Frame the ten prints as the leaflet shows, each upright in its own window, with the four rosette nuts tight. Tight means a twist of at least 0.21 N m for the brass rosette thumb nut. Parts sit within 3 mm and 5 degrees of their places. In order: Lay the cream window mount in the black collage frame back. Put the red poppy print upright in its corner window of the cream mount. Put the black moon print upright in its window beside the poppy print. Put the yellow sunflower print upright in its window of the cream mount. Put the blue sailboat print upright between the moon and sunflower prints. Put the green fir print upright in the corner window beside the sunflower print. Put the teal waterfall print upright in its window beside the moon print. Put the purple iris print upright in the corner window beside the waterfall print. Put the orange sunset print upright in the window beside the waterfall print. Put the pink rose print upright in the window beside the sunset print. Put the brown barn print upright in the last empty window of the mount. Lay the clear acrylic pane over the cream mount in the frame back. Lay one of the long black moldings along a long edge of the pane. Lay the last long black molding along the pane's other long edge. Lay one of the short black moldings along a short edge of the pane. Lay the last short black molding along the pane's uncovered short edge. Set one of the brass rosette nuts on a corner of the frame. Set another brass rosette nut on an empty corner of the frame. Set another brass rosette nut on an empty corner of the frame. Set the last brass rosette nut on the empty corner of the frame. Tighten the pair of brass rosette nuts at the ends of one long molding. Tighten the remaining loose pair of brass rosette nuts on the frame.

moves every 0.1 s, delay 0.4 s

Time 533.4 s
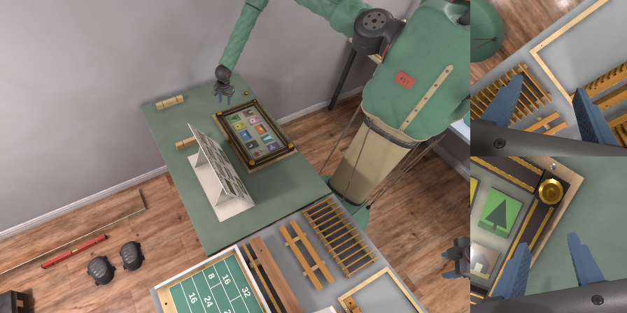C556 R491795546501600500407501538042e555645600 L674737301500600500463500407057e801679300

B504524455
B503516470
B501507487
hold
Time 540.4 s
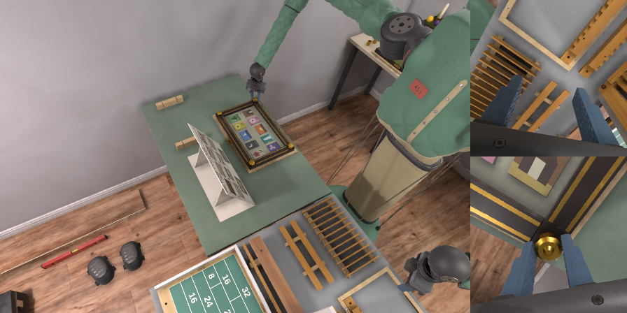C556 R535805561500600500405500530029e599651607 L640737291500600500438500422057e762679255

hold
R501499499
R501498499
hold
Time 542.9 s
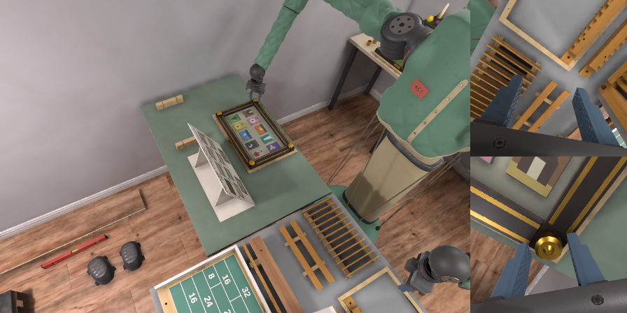C556 R535807561500600500405500530042e597652607 L641737291500600500438500422057e762679255

R483484489500457500500 L464516550500484500500
R481490488500452500500 L464515550500484500500
R480494489500450500500 L465515550500485501500e438543517
R480493489500449500500 L465515551500484501500e435518506
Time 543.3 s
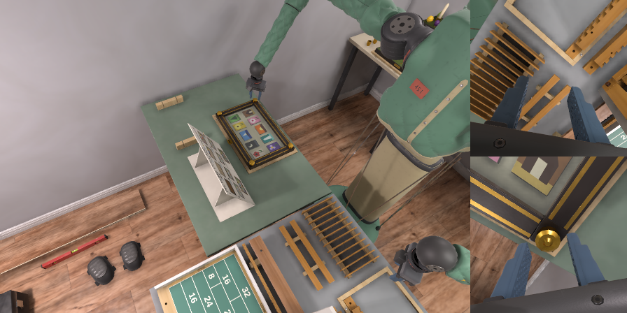C556 R534801560500600500402500522042e600650608 L634740300500600500446500416045e752694256

R481493489500451500500 L467514548500484500500e435503501
R481493488500449500500 L466515550500484500500e432503505
R481494487500449500500 L466516549500485501500e435509513
R480495488500449500500 L465517549500485501500e436512518
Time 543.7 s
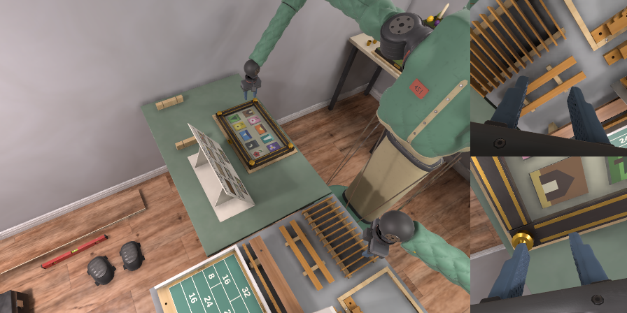C556 R525797556500600500410501455046e597651607 L618747322500600500467501406045e726720263

R480496489500450500500 L466517549501484500500e439514523
R481497488499450500500 L466517549501484500500e440511525
R481498489499450501500 L466518549500485501500e445517532
R481498489500450501500 L466518548500485501500e451524539
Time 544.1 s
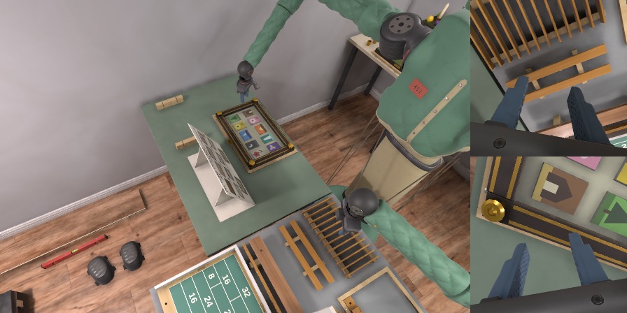C556 R517795551500600500463501407046e593654604 L603754343500600499489499401045e700722265

R481498488501449500500 L467519549501485501500
R481499489500450500500 L467518548501485501500e453516540
R480500487500449500500e478510484 L466520549500485501500e450507538
R480501489500450501500e478509483 L466519547500485501500e455509542
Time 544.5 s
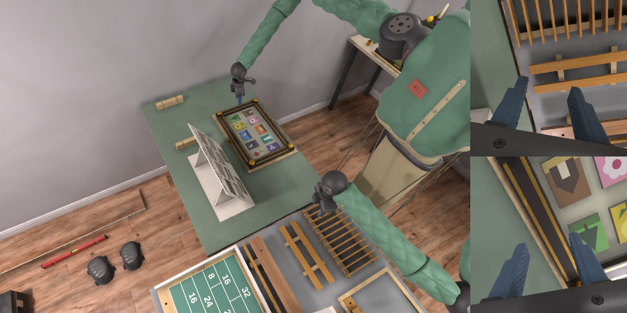C556 R507795546500600500544500410046e586658600 L585763366501600499515499401045e670730280

R479501487500449501500 L466520548500484500500e461516550
R481503489500450500500 L467521548500484500500e465518553
R481503488500450500500 L467521548500485501500
R482503489500450501500 L467521547500486501500
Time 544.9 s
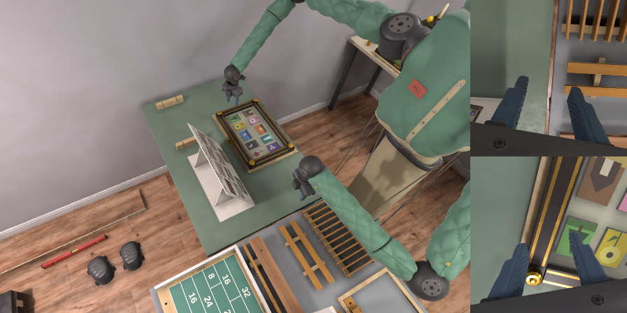C556 R499796542501600500589499454046e581660597 L572770384500600500534500406045e656735292

R482503489500451501500 L467521547501486501500
R483504489500453500500 L467522548501485501500e473509558
R487506491500465500500 L467523547500485501500e473505559
R492507495500479501500 L467522546500485501500e474502560
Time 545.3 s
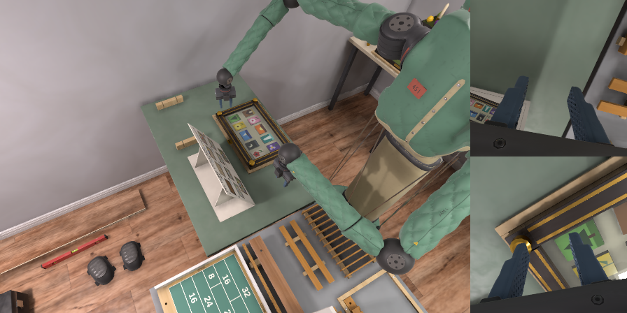C556 R490798537501600500596500527046e574663591 L557780405501600499555499416045e641742313

R498504498500490501500 L467522546500485501500e476500562
L470521542500486501500e478498560
R502497499 L479519531500490501500e485497547
L488516518500494501500e490497532
